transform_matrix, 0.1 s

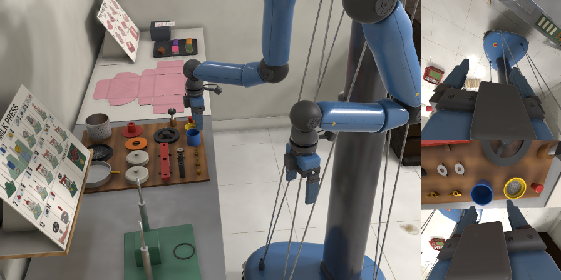R 287 -459 95, 0 0 -100, -14 -99 0, 68. L 220 216 260, 0 0 -100, 0 -100 0, 94. Base. Camera 754 1093 1115, -26 -78 -57, -94 35 -5
right matrix: 0.991 -0.137 -0.001 0.287 -0.137 -0.991 -0.001 -0.459 -0.001 0.001 -1.000 0.095; gripper: 0.068
left matrix: 1.000 0.000 -0.001 0.220 0.000 -1.000 -0.001 0.216 -0.001 0.001 -1.000 0.260; gripper: 0.094
base: 0.000 0.000 0.000

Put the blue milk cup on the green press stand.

right matrix: 0.991 -0.137 0.002 0.286 -0.137 -0.991 0.000 -0.460 0.002 0.000 -1.000 0.095
left matrix: 1.000 0.000 0.000 0.219 0.000 -1.000 0.000 0.216 0.000 0.000 -1.000 0.260
base: 0.006 0.002 0.038
